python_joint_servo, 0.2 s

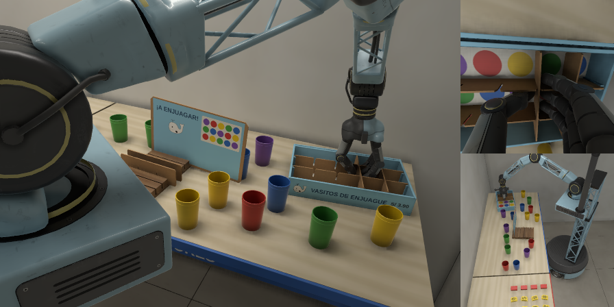R joints 4 67 24 71 139 -46 -98, 902 103 51, 10 -9 -99, 65 -74 14, 9, tips 0 -17 175, 30 15 178, 0 15 178, -30 16 178. Torso joints 627. Base. Camera 47 -386 584, 53 70 -49, 82 -58 5
arm.servo_j([0.076, 1.172, 0.422, 1.237, 2.431, -0.800, -1.702])
arm.gripper.move(0.009)
arm.move_thumb(0.000, -0.017, 0.175)
arm.move_index(0.030, 0.015, 0.178)
arm.move_middle(0.000, 0.015, 0.178)
arm.move_ring(-0.030, 0.016, 0.178)
torso.move(0.627)
base.move(0.000, 0.000, 0.000)

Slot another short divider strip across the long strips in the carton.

arm.gripper.move(0.015)
arm.move_thumb(0.000, -0.021, 0.175)
arm.move_index(0.030, 0.018, 0.178)
arm.move_middle(0.000, 0.018, 0.178)
arm.move_ring(-0.030, 0.017, 0.178)
